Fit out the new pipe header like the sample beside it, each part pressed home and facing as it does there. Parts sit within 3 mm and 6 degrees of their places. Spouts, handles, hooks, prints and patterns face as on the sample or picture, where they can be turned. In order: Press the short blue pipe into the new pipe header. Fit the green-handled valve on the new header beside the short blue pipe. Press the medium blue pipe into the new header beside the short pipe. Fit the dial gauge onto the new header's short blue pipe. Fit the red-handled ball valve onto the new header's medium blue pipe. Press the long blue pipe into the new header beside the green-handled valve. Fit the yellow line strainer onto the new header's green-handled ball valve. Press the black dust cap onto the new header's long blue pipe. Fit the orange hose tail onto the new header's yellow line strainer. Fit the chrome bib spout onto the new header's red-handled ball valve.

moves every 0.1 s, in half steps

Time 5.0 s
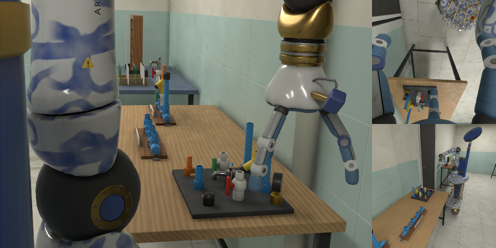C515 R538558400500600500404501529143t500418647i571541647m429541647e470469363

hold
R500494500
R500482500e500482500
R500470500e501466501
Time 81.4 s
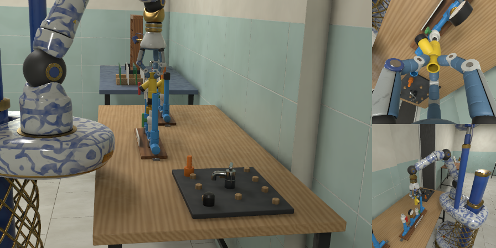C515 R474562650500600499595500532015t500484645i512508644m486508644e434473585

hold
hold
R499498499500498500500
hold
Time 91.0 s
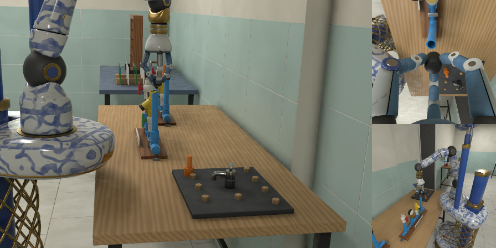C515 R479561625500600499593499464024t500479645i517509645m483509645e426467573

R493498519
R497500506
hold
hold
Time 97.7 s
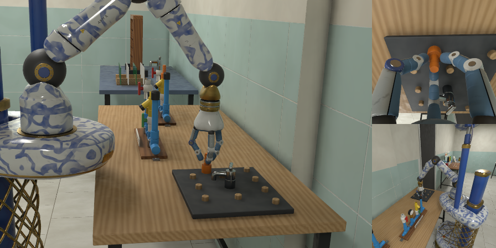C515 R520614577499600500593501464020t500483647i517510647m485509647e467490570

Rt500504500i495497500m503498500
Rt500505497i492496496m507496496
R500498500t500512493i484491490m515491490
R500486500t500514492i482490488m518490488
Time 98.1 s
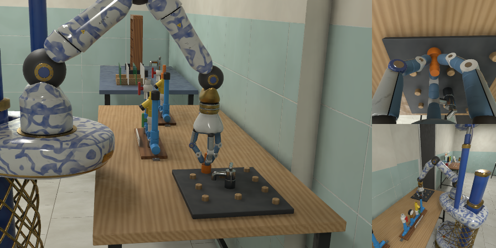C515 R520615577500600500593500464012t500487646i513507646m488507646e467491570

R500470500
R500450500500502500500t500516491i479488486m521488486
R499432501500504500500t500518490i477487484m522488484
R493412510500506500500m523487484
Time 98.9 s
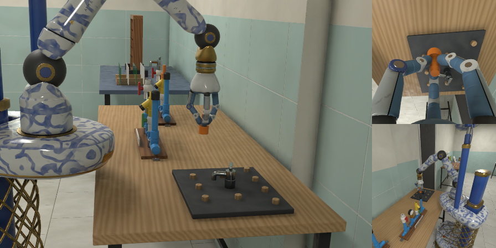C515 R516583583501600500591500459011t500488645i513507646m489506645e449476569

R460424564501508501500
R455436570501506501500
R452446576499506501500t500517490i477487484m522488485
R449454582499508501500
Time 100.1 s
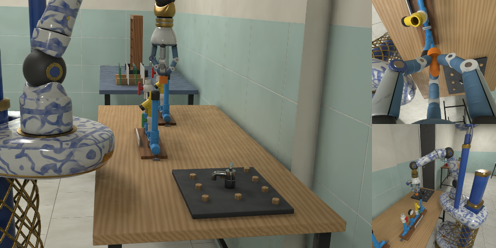C515 R483556637500600500583500444011t500488645i513507646m489506645e430470580

R452496573501506501500
R466508553
R482516530500504500500
R492512511
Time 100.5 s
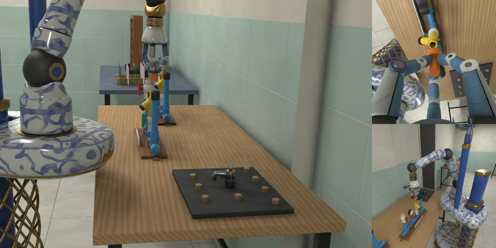C515 R475557649500600500581500442011t500488645i513507646m489506645e430472586

hold
hold
R501500499
hold
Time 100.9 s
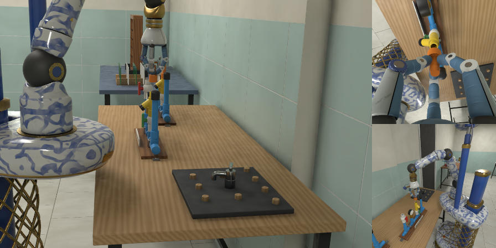C515 R475558650500600500581500441011t500488645i513507646m489506645e430472586

hold
R499514499501500499500
R497528500503500497500
R499538501
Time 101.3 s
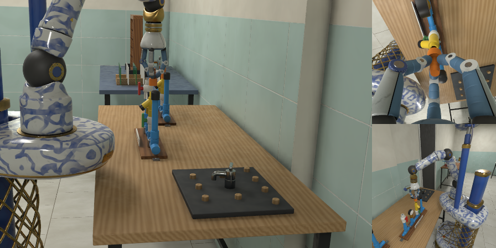C515 R475562650501600501581500441011t500488645i513507646m489506645e430472586

R499542501501500499500
R499538501
R499532499
R499532499
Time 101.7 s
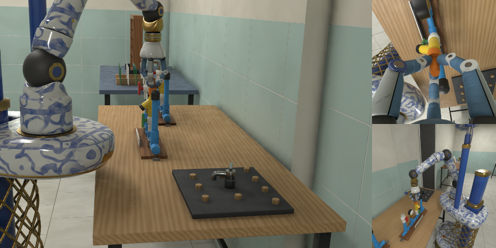C515 R474570650502600501581499441011t500488645i513507646m489506645e431473588

R500532500
R500528500
R500532500i476487483
R500534500t500519489i475486482m524486482
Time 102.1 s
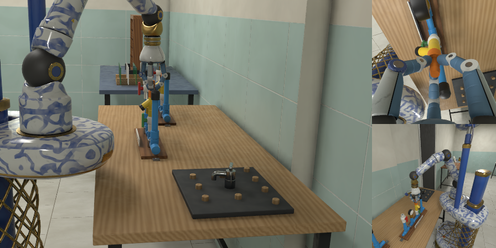C515 R474572650502600502581499441011t500488645i513507645m489506644e432474589

R501530499t500522487i472484479m527485480
R501520499t500525484i468482474m530482475
R501510499t500527482i466480471m533481472
R501502499
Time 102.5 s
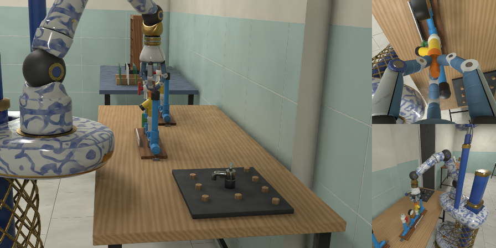C515 R474572650502600502581500441010t500488644i512507645m489506644e432474589

R501494499
R500494500
Rt500526483i467481472m532482472
hold
Rt500525484i468482474m531482474
Rt500519489i475486482m524486482
R501498499t500507497i491495495m509495495
Rt500499500i501500500m500501500
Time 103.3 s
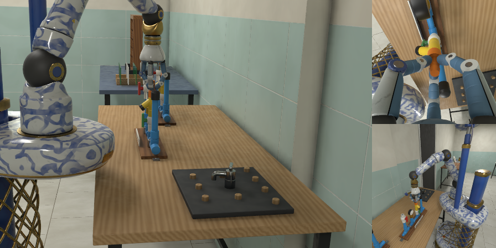C515 R474572650502600501581499441010t500488645i513507645m489506645e432474589

R500488500i501501500m499501500
R500476500t500499499i501501499
R500458500t500499499i501501499m499501499
R504446493t500495500i505503500m495503500
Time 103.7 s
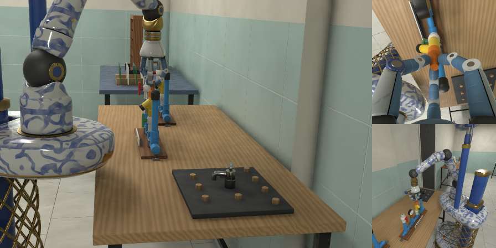C515 R475567650502600502581499441016t500485645i515508645m487508645e430473587

R519450469500506500500t500487501i510506501m488507501
R538460440500512500500t500482501i515509501m484509501
R549484420499514501500t500485501i512507501m487508501
R553506410499514501500
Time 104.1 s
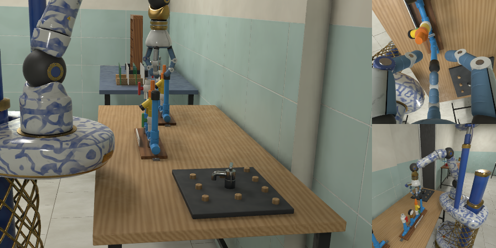C515 R481559638502600502576500435048t500468646i528516646m473516646e429470580

R556520410499514501500
R555528408499514501500m498501500
R553532410499514499500t500499500
R555532411499514499500
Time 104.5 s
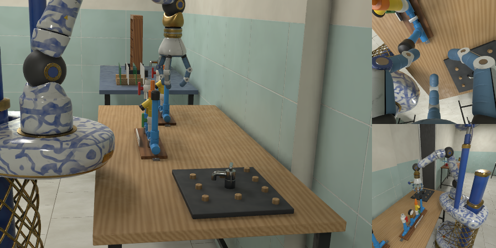C515 R493564619501600501569500428055t500465646i530517646m469518646e431469575

R553532413500514500500
R555534411500514500500
R553534410499514499500
R552534411497514500500
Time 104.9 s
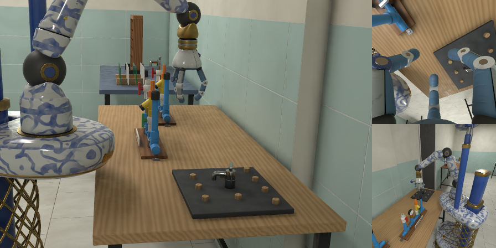C515 R504572599501600501561500421056t500464646i530517646m469518646e437470572

R553534413499514501500
R555534411500514500500
R555534411499514499500e542520494
R552536414499514499500
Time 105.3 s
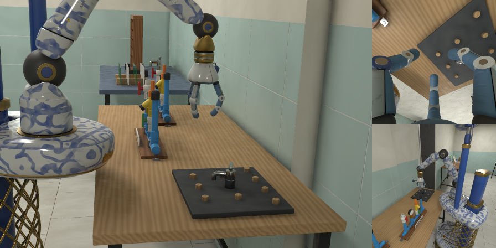C515 R516579579500600501552501415056t500464646i530517646m469518646e447474570

R552538414499514499500
R551540413500514500500
R549544417500514500500
R549552420499514499500
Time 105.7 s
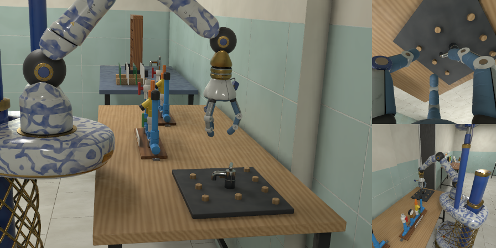C515 R527588561499600501543501410056t500464646i530517646m469518646e459482565

R544558428499514499500
R534558441499512499500
R522550463499510499500
R510538484
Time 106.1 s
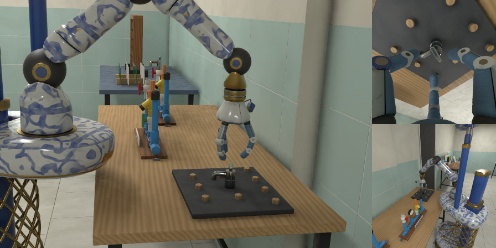C515 R534600548499600500534500406056t500464646i530517646m469518646e469491560

R503520497501502499500
hold
hold
hold
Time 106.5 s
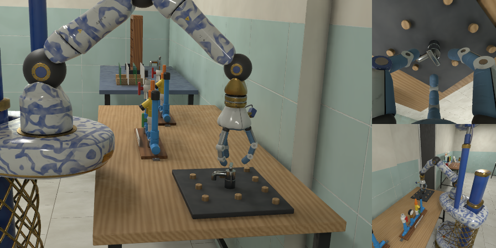C515 R535603547500600501534501406056t500464646i530517646m469518646e470493560

R497528500499500499500t500505500i496498500m504497500
R497556500t500511500i491495500m509494500
R499562501t500511500i490494500m510494500
R500550500t500512500i490494500m510494500
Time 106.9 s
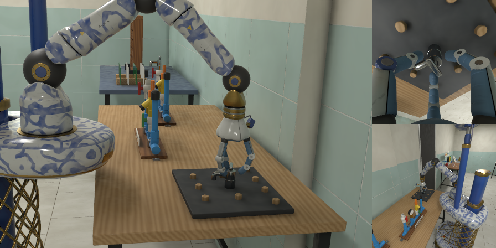C515 R535612548500600500534500406039t500473646i524514646m476514647e474497560

R500528500t500504499i495497498m505497498
Rt500515493i481489490m519489490
R499500501t500502500i498499500m503499500
R499498501t500507498i492495497m508496497
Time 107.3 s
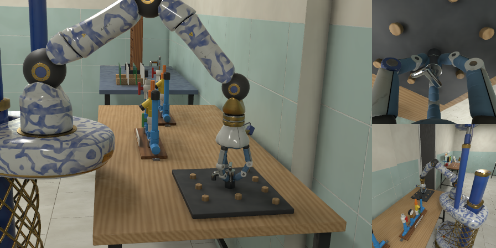C515 R535616548500600500534500406024t500480645i517510645m483509645e475499560

R500486500t500517492i480488488m520489489
R500470500t500522488i473484482m526485483
R499448501499498499500t500519490i477486485m522486485
R499428504500496500500t500517491i479488487m520487487
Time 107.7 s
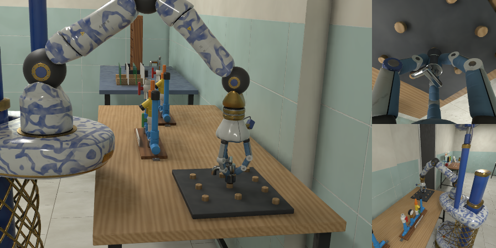C515 R534610548501600500534499406022t500481645i516509645m484509645e473495560

R495408511500496500500t500519490i477487485m522487485
R489400520499494501500t500521489i475486484m524486484
R481400537499494501500t500522488i474484482m526485482
R477408550500494500500m525485482
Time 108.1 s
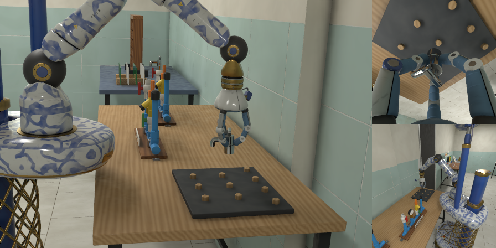C515 R532589553501600499538499407022t500481645i516509645m484509645e463485563

R470420566501494501500i475485483m524485483
R466430576500494503500t500521488
R462444586500494503500
R458456590
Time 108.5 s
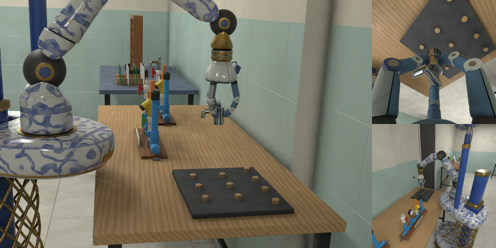C515 R525574569501600500542499409022t500481645i516509645m484509645e451477567

R457466594500494500500
R454474597500494500500
R454480597500494503500
R454482597500494503500
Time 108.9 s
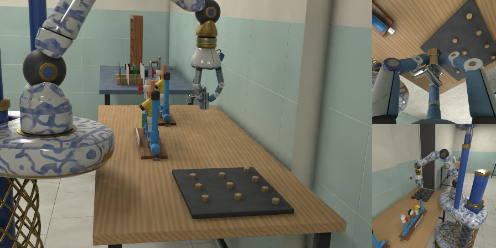C515 R516568589501600499545499411022t500481645i516509645m484509645e443473572

R455482598501494501500
R454482597500494500500
R454480597500494500500
R454482597501496501500
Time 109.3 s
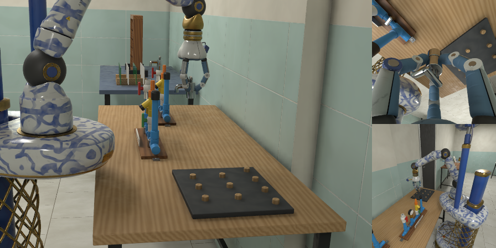C515 R506564611501600499549499413022t500481645i516509645m484509645e438472578

R454482597501494501500i475484482m524484482
R454482597501494501500
R454482597501494501500
R454482597500494500500
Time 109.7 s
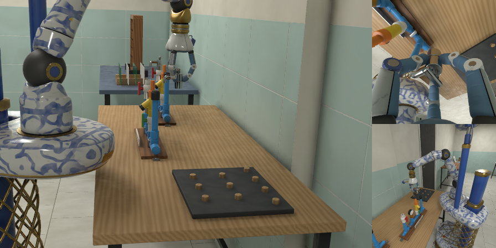C515 R496560633500600499553499415022t500481645i516509645m484509645e436473584

R455482598500494500500
R455482598501494501500
R455484596501496501500
R455484596501496501500
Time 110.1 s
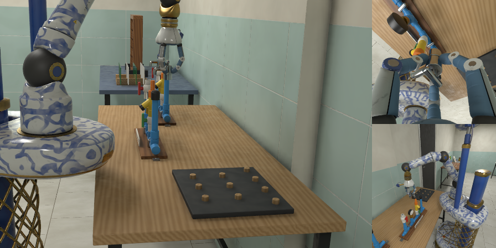C515 R486556654500600499556499417022t500481645i516509645m484509645e435477594

R454482597500494500500
R455484596501494499500
R454488597503494500500
R454492597501494501500
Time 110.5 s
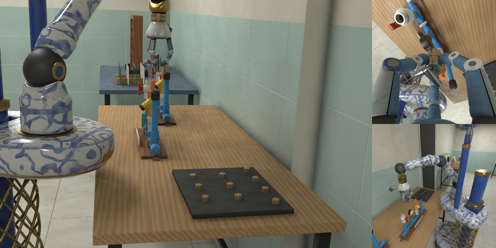C515 R476553676500600499560499420022t500481645i516509645m484509645e435486606

R459500591501494501500
R463506581
R474514556501498499500
R485518533500498500500
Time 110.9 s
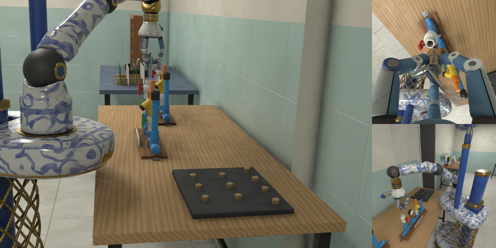C515 R469554693501600499562499422022t500481645i516509645m484509645e435500620

R495512514501498501500t500522488i474484482m524483482
R499504504
hold
hold
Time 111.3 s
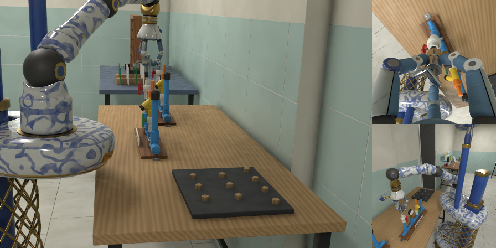C515 R468556695500600499563500422022t500481645i516509645m484509645e435502621

hold
hold
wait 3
R499510499499502501500t500529482i466479472m532479472
R499524499497502503500t500531480i465478469m534478469
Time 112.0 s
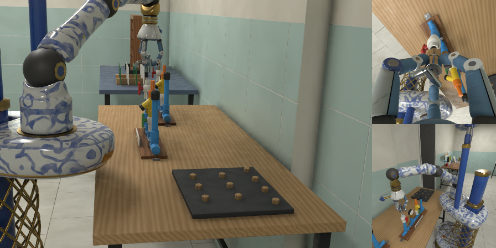C515 R468557695500600499562500422021t500481645i516509645m484509645e435502621

R500534500497502503500t500531479i465478468
R500538500m535478468
R500536497499502501500
R500532497
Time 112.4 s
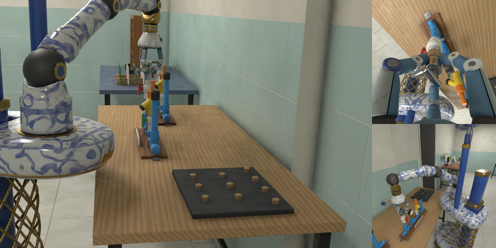C515 R468565695498600498561499421021t500481645i516509645m484509644e436504622

R500530500
R500528500
R501526499
R501530499
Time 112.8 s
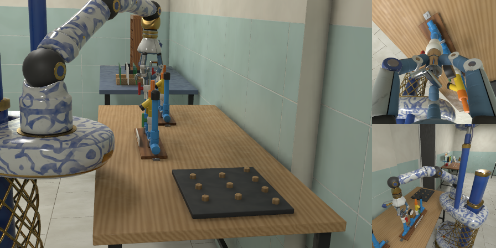C515 R468569694498600498561500421021t500481644i515509644m484509644e436504622

R500530500i464479469m536480469
hold
R501518501
R501508501
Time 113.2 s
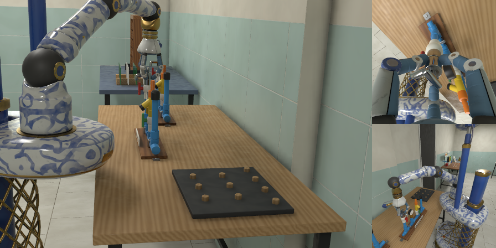C515 R468570695498600499561500421021t500481644i515509644m484509644e436504622

R501500501
R501492499
R501492499
hold
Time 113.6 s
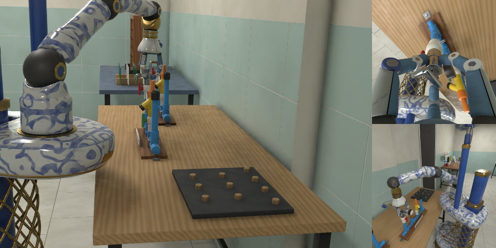C515 R468569695498600497561499421021t500481644i515509644m484509644e436504622

hold
R500496500t500517492i479488487m521488487
Rt500499500i499500500m501500500
R501488499i501500500m499500500
R500478500t500499500i501500500m499501500
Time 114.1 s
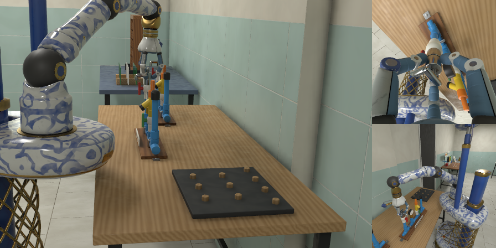C515 R468568695498600498561499421026t500479645i517510645m482510646e436504622

R500466500t500499499i501500499m500500499
R500456500t500498499i502501499m499501499
R499440499t500490501i509505501m491505500
R494428497t500482501i515508502m484510501
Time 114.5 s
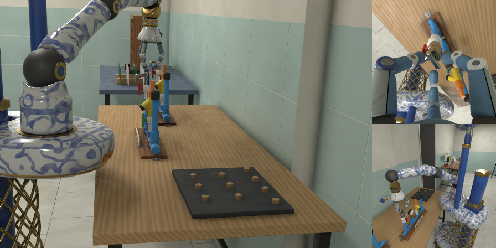C515 R468557695498600498561500421038t500472645i522513645m477513645e436504622

R474440495t500477501i518510502m480512501
R453460491t500486501i515508501m486508501
R453478491m493504500
R467490494
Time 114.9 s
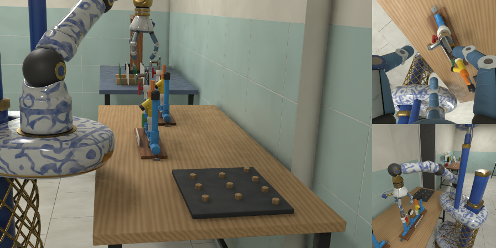C515 R459549693498600498561499421074t500454647i538522647m461522646e432499620

R483498498
R494500497i501501500
hold
hold
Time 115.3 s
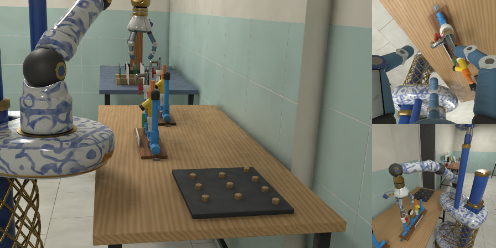C515 R458549693498600498561499421075t500454647i539522647m461523646e430497619

hold
hold
hold
hold
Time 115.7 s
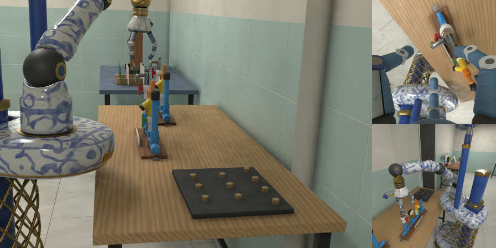C515 R458549693498600498561499421075t500454647i539523647m461523646e430497619

hold
hold
hold
hold
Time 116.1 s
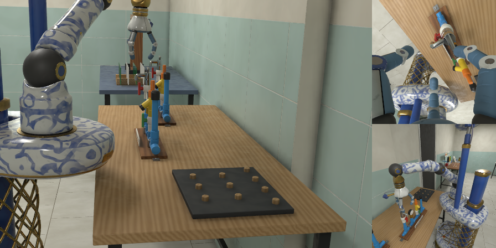C515 R458549693498600498561499421075t500454647i539523647m461523646e430497619

done
